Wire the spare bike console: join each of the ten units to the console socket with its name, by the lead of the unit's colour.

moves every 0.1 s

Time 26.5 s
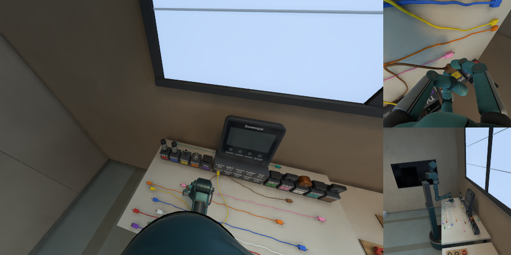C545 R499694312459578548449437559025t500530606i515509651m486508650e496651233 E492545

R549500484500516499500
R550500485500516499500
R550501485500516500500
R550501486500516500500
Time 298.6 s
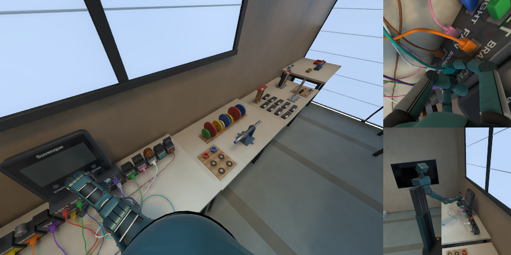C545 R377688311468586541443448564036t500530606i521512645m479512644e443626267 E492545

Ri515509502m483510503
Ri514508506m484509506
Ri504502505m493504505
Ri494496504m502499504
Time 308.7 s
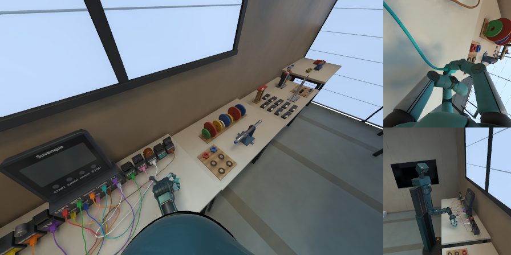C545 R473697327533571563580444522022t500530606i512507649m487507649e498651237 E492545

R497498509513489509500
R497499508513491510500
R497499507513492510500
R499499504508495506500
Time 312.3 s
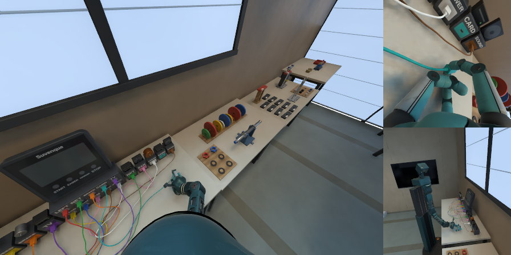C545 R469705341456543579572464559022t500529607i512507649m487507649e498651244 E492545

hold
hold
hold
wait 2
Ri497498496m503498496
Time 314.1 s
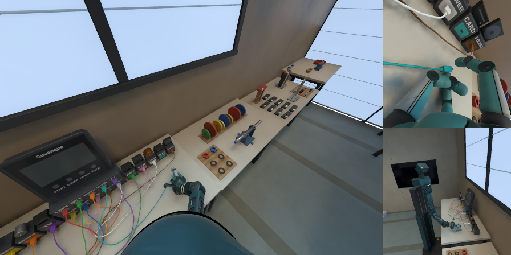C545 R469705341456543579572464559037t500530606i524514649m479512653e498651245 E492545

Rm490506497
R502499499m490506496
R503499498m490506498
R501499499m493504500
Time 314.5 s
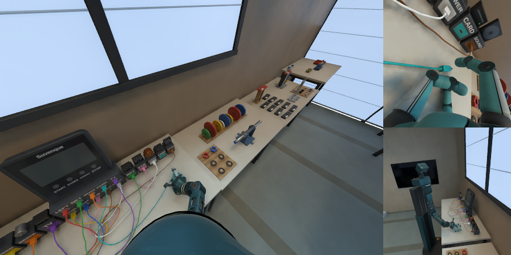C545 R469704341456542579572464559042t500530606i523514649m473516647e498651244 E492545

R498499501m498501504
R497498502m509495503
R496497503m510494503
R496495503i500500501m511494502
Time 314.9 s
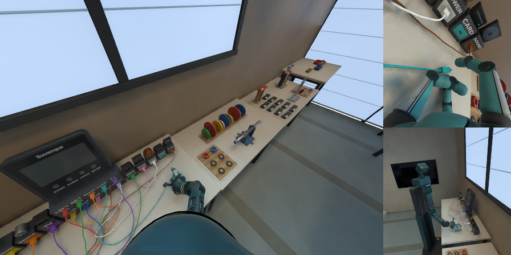C545 R468703341456543579572464559039t500530607i523514649m476514651e498651244 E492545

R495495502i499499502m503498501
R494496502i499499502m499500501
R494497502i499499502
R493497503
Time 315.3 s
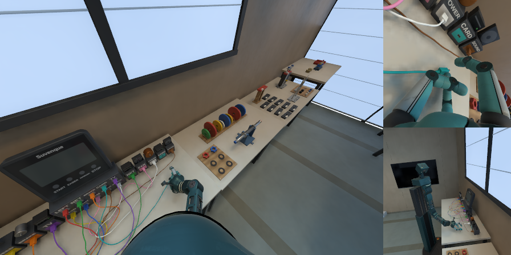C545 R466702342456543579572464559037t500530606i523513652m479512652e498651244 E492545

R492498503
R491500504
R491501503
hold
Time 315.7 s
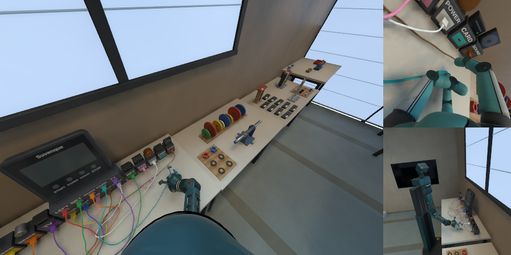C545 R462701344456543579572464559037t500530607i523513652m479512652e497651245 E492545

R498500501
hold
hold
R501496499498500495500
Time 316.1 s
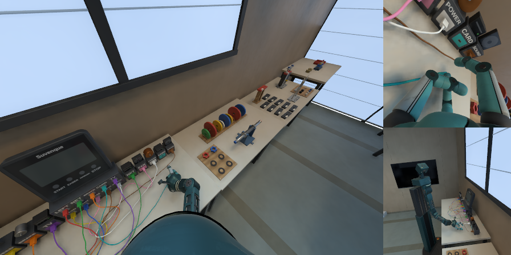C545 R462701344456542579572464559037t500530607i522513652m479512652e497651246 E492545

R502492498496501489500
R501492498495501486500
R500495498494501485500
R500496500494501484500
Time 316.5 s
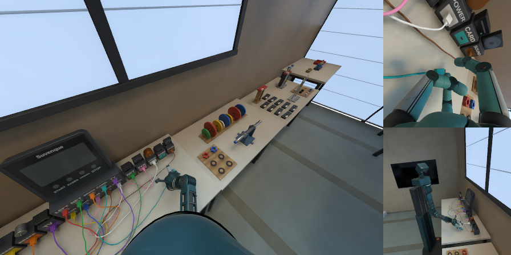C545 R462699343466555576565455561037t500530607i522513652m478512652e497651245 E492545

R500497500494502484500
R500497500494502485500
R500496500494501485500
R500496499494501484500
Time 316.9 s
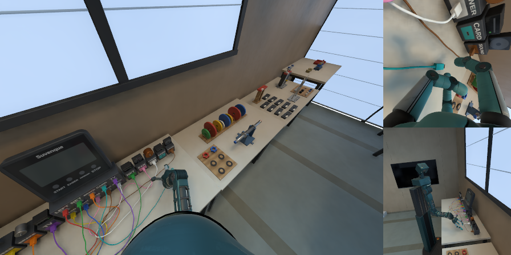C545 R463698343482568571555447564037t500530607i522513652m478512652e495651248 E492545

R500497499494501484500
R501498499494501484500
R501498499494501485500
R500498499494501485500
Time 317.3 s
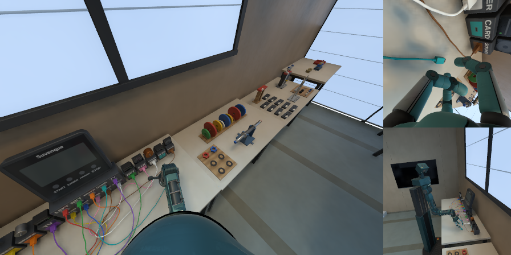C545 R464697342501576565543441568037t500530607i522513652m478512652e492650254 E492545

R500498499494501484500
R501498498494501484500
R501499498495501485500
R501499499497501491500
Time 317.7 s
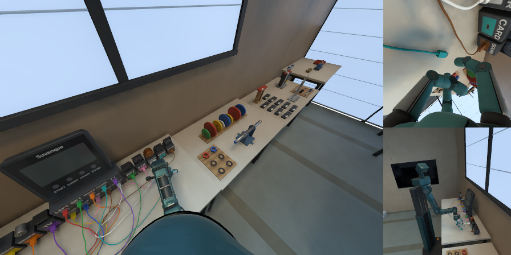C545 R465696341520579559530438573037t500530607i522513652m478512652e487648261 E492545

hold
R500500500
hold
R500502500
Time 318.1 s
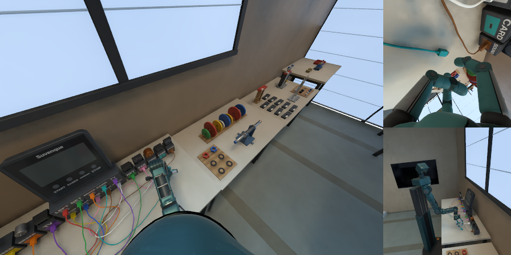C545 R465696341522579558528438573037t500530606i522513652m478512652e486647262 E492545

R499511502500499500500
R498521504499497500500
R498524504499496500500
R499522502500497500500
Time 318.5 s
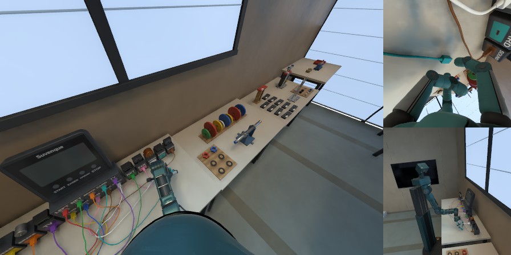C545 R464703343520579558526439575037t500530607i522513652m478512652e486647263 E492545

R500518500
R500513499
R500507500
hold
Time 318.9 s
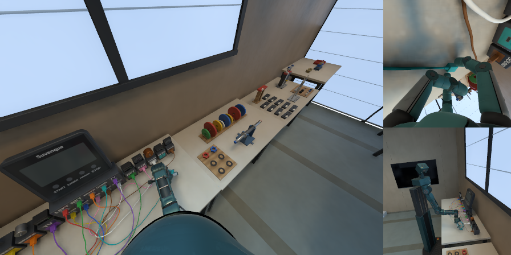C545 R464709343519579558525438575037t500530607i522513652m478512652e485647263 E492545

R500500500
hold
Ri491495500m509495500
Ri482489493m519489491
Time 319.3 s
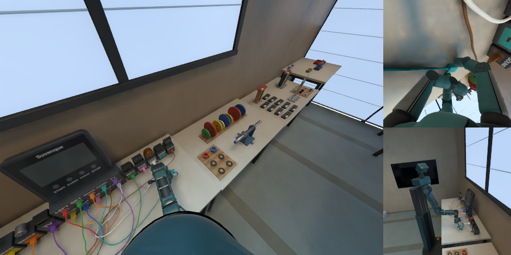C545 R464709343519579558525438575031t500530607i519511652m482510652e485647263 E492545

Ri479488488m521488488
Ri479488487m521488486
Ri479488486m520488486
hold
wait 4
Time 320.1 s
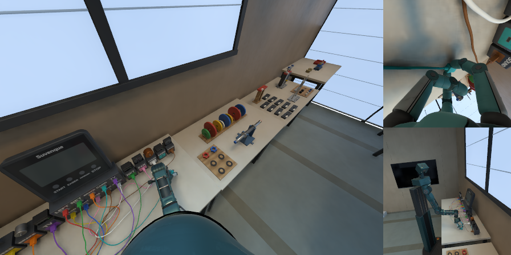C545 R464709343519579558525439575025t500530606i515509650m487508650e486647263 E492545

R500487500500496500500
R501475500500492500500
R502475501500488500500
R502481502501485500500
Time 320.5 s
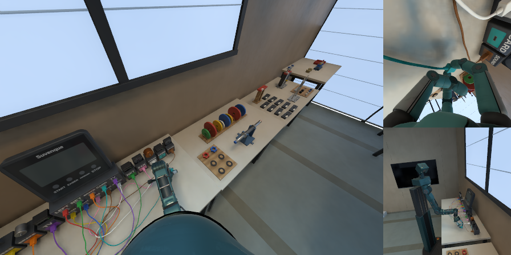C545 R464702343513579560517439577025t500530607i515509650m487508650e487647261 E492545

R500486506501483500500
R499491510501482500500
R497495514501482500500
R496499515500482500500
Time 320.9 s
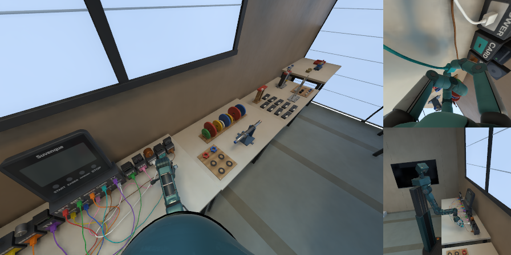C545 R463697347496578563496437578025t500530606i515509650m487508650e488647263 E492545

R496501516500482499500
R496502515501483499500
R495502515501483500500
R495502515501482501500
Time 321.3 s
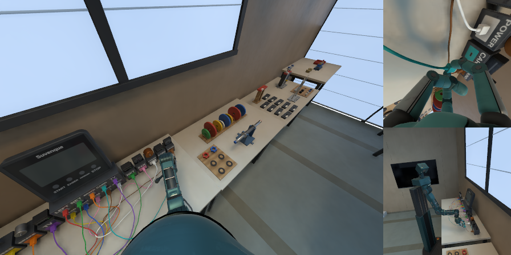C545 R461698353480578560476437574025t500530607i515509650m487508650e488645269 E492545

R494503515501482500500
R494505514501482500500
R493506514501483500500
R492506514500483500500
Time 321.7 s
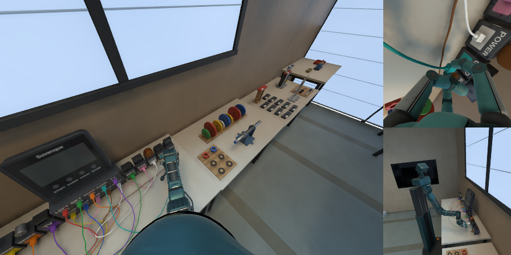C545 R458700359465577554457436564025t500530606i515509650m487508650e487642276 E492545

R490507515500487500500
R489508516500491500500
R492506510
hold
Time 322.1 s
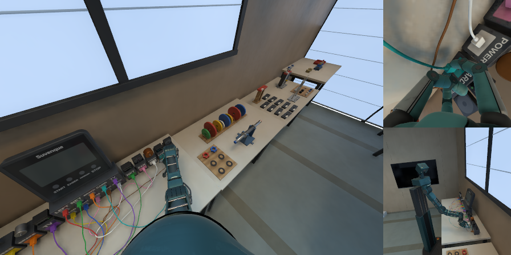C545 R453703365457577548448436557025t500530607i515509650m487508650e485637284 E492545

R500500499501500500500
hold
hold
hold
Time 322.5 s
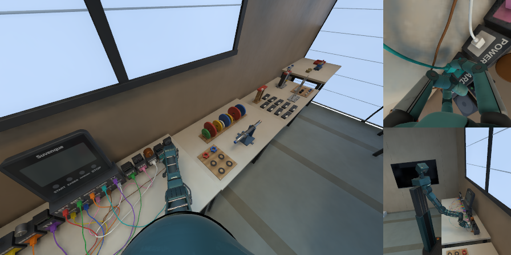C545 R453703365457576548448435556025t500530606i515509650m487508650e485637284 E492545

R497500506
R494500510500500499500
R491500512
R491500510
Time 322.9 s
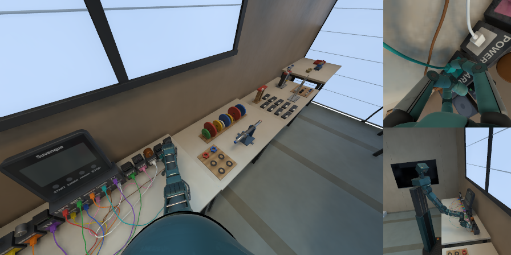C545 R451703368458577548448436556025t500530607i515509650m487508650e483634288 E492545

R494499506
hold
hold
hold
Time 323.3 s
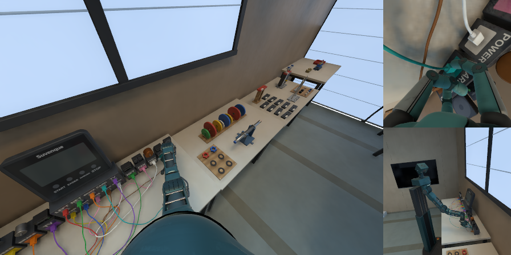C545 R450703370458577548448436557025t500530607i515509650m487508649e482633290 E492545

hold
hold
hold
hold
R497500503
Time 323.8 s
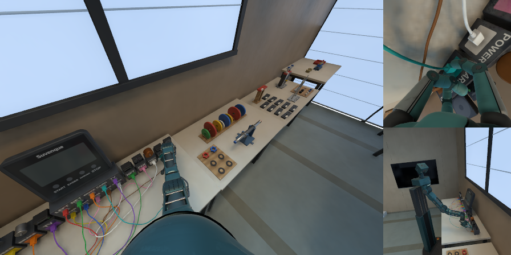C545 R450703370458577548448436557025t500530606i515509650m487508649e482633290 E492545

hold
hold
hold
hold
hold
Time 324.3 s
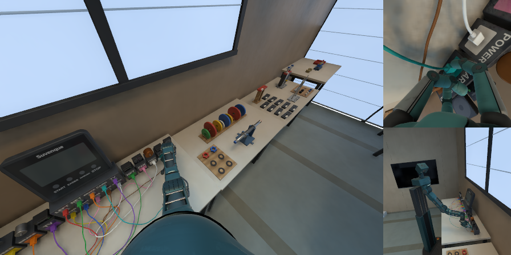C545 R450703370458577548448436557025t500530607i515509650m487507649e482633290 E492545

R495500507499499502500
R492500509498499503500
R491499509501500499500
R493500507504500495500
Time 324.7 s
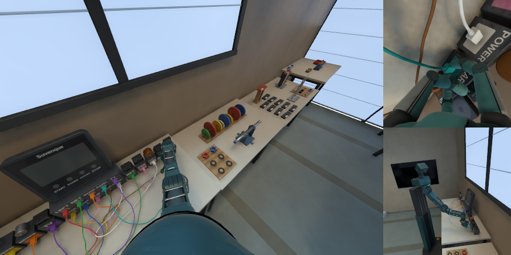C545 R448703371457577547448436557025t500530606i515509650m487507649e481630293 E492545

R494500506501500499500
R496500505498500504500
R495500505500500502500
R495500505504500496500
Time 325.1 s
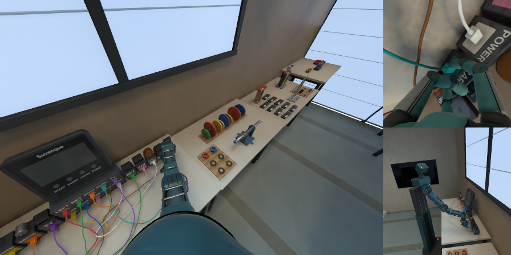C545 R448703372457577547448436557025t500530607i515509650m487507649e481630294 E492545

R497500503503500497500
R499500500499500502500
R499500500
hold
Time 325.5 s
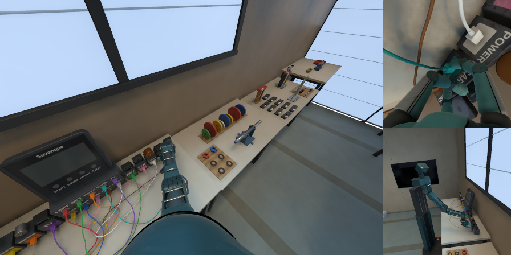C545 R449703371458577548448436556025t500530606i515509650m487508649e482631292 E492545

hold
hold
Ri497498497m502499497
Ri510506498m490506498
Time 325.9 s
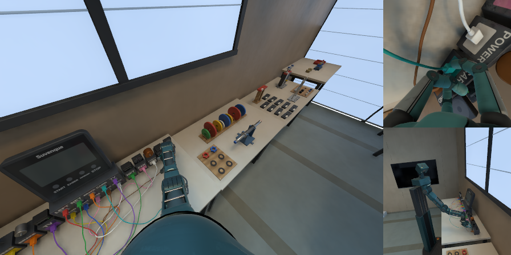C545 R449703371458577548448436556025t500530607i515509650m486508649e481631292 E492545

hold
Ri510506497m490506497
Ri505503502m493504502
Ri500500503m498501504
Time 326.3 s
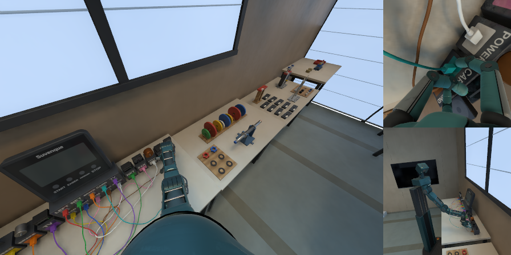C545 R449703371458577548448436556041t500530606i525515648m476514646e482631292 E492545

R501500500i497498504m505497504
Rm510494502
Rm510494502
Rm501499502
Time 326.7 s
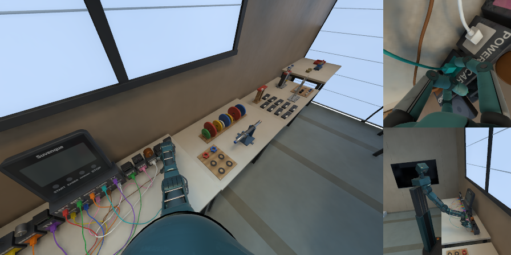C545 R449703371458577548448436556033t500530606i523513651m484509651e482631292 E492545

Ri499499501m495503501
Rm489506500
R501500499i499500502m493504500
R503500496i500500501m492505500
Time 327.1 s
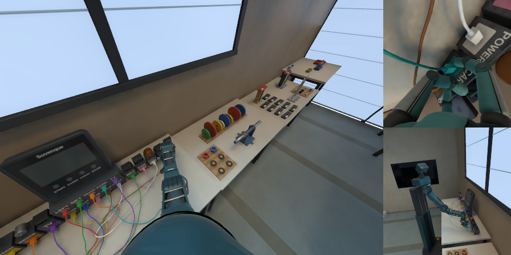C545 R449703371458577548448436556037t500530607i522513653m478513651e482631292 E492545

R506501493i500500499m493504501
R508502490i500500499m498501501
R507501490501500500500m503498501
R504500494m505497500
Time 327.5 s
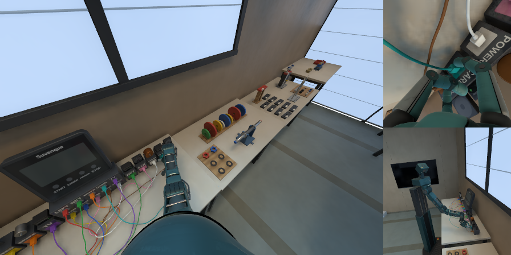C545 R452703367458577548448436556040t500530606i522512652m474515652e484635287 E492545

R502500498
hold
Rm501499500
Ri491495501m509495501
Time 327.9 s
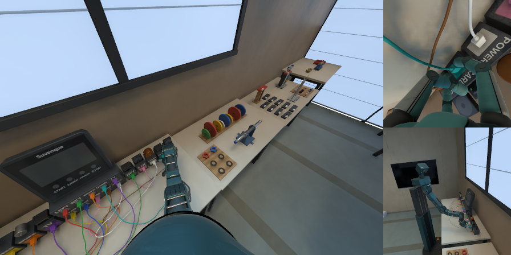C545 R452703367458576549448436556037t500530607i522512652m477513652e484636286 E492545

Ri481489492m518490494
Ri479488488m521488488
Ri479488486m521488486
Ri480488486m520488486
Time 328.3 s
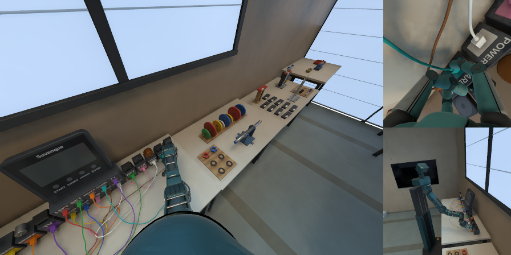C545 R452704367458577549448436556024t500530607i513508650m486508650e484636286 E492545

Ri480488486m520488486
hold
hold
hold
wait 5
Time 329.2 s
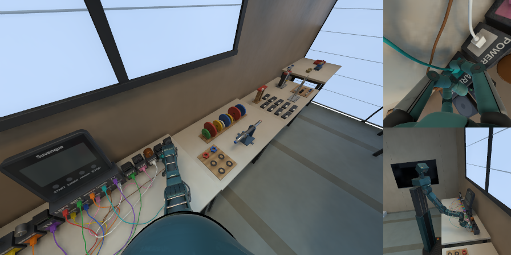C545 R452704367458577549448436556024t500530606i513508650m486508650e484636286 E492545

R501499499
hold
hold
hold
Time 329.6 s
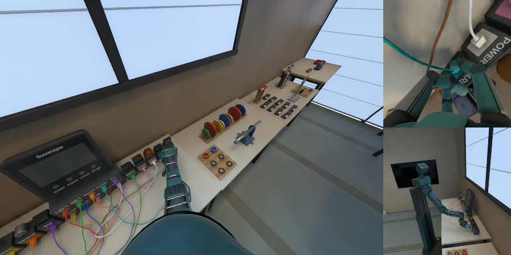C545 R452703367458576549448436556024t500530607i513508650m486508650e485636286 E492545

R500499500
R498499502
R495499505
R492499509
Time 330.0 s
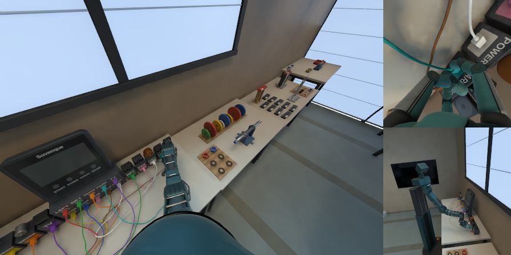C545 R451704368458577548447436557024t500530607i513508650m486508650e483635287 E492545

R488498513
R486498517
R486498517
hold
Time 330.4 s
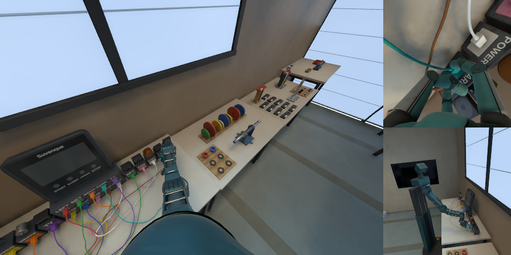C545 R450704370459578547447437557024t500530606i514508650m487508649e481633292 E492545

hold
R493498507
R499498500
R500498498
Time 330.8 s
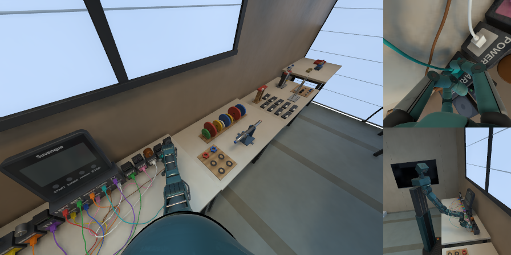C545 R452704367458577548448436556024t500530607i514508650m487508650e484635286 E492545

hold
R500498499
hold
hold
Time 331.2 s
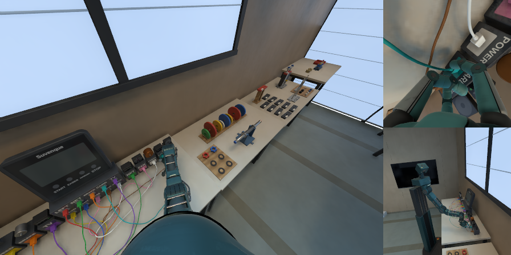C545 R452703367458576549448436556024t500530606i513508650m487508650e484636286 E492545

R499500500
Ri511506499m489506499
Ri510506498m490506498
Ri510506498m490506498
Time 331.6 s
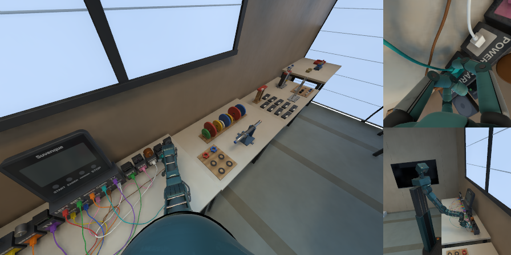C545 R452703367458576549448436556034t500530607i520512648m480512648e484636286 E492545

Ri509505501m491505501
Ri503501503m497501503
Ri499500504m501500504
hold
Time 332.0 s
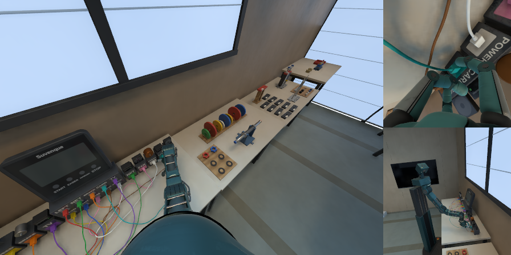C545 R452703367458576549448436556040t500530606i524514651m476514651e484636286 E492545

Rm503498502
hold
hold
R509491489
R519480478
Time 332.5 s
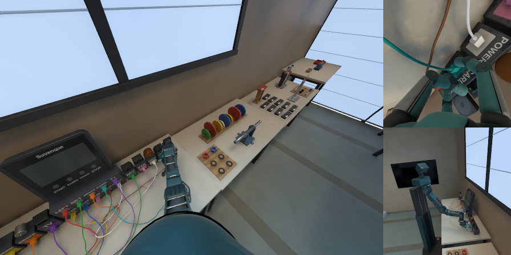C545 R453702365458576549448436556037t500530607i523513652m478513653e485637283 E492545

R523471473
R523465473
R522465474
R522469475
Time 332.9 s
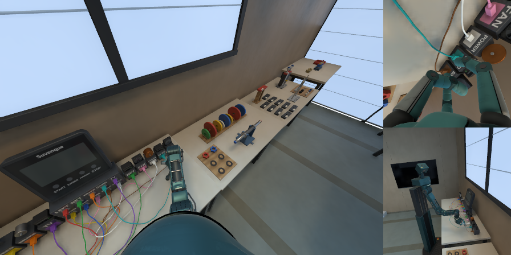C545 R463688354458576549448435556037t500530607i523513652m478513652e490644272 E492545

R519475477504500501500
R516481481508499501500
R510490488506500501500
hold
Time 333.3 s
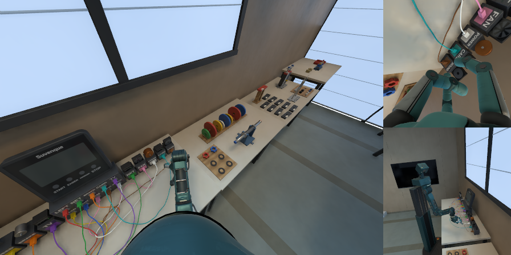C545 R469680346457572554448431550037t500530606i523513652m478513652e494648262 E492545

R500500500500500500500
hold
E502500
E515501
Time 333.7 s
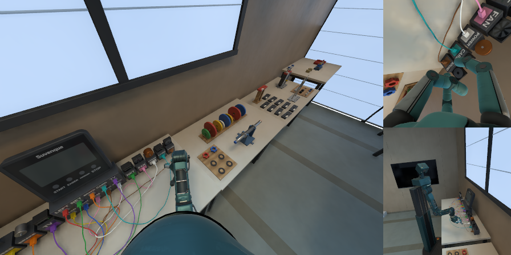C545 R470680346457572554448431551037t500530607i523513652m478513652e494648262 E492545

E541502
E573503
E605504
E631504
